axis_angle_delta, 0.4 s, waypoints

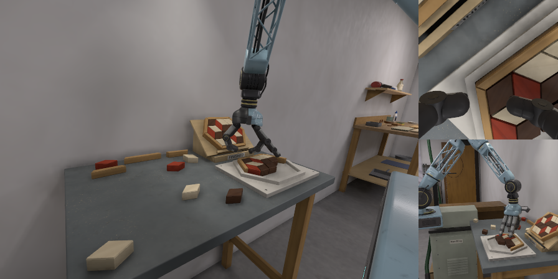R 596 -276 71, 2 -1 -100, -76 -65 0, 40, tips 0 -33 158, 30 122 160, 0 31 160, -30 125 157. Base. Camera 183 343 295, 68 -69 -24, -70 -71 7

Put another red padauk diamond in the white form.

position: 8.7 13.3 -0.2; rotation: 0.07 0.01 -1.00 13.0; gripper: 4.0; thumb: 0.0 0.0 0.0; index: 0.0 0.3 -0.3; middle: 0.0 0.0 0.0; ring: 0.0 0.0 0.0
base: 0.0 0.0 0.0
